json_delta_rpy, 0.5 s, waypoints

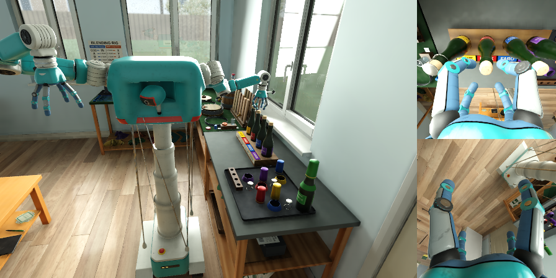R 366 -317 548, 0 0 -100, 0 100 0, 126, tips 0 -73 123, 72 0 123, 0 72 123, -72 0 123. L -277 662 302, -1 -1 -100, 70 72 -2, 52, tips 0 33 123, 33 0 123, 0 -33 123, -33 0 123. Base. Camera 1176 82 793, -89 14 -44, 14 99 2

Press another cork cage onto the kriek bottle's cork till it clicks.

{"right": {"position": {"x": -0.1, "y": 0.0, "z": -0.2}, "thumb": {"thumb_x": 0.0, "thumb_y": 0.1, "thumb_z": 0.0}, "index": {"index_x": -0.1, "index_y": 0.0, "index_z": 0.0}, "middle": {"middle_x": 0.0, "middle_y": -0.1, "middle_z": 0.0}, "ring": {"ring_x": 0.1, "ring_y": 0.0, "ring_z": 0.0}}, "left": {"position": {"x": -1.6, "y": -1.5, "z": -33.6}, "grip": 0.28, "thumb": {"thumb_x": 0.0, "thumb_y": -9.1, "thumb_z": -2.3}, "index": {"index_x": -11.8, "index_y": 0.0, "index_z": -2.5}, "middle": {"middle_x": 0.0, "middle_y": 11.7, "middle_z": -2.5}, "ring": {"ring_x": 11.3, "ring_y": 0.0, "ring_z": -2.4}}}
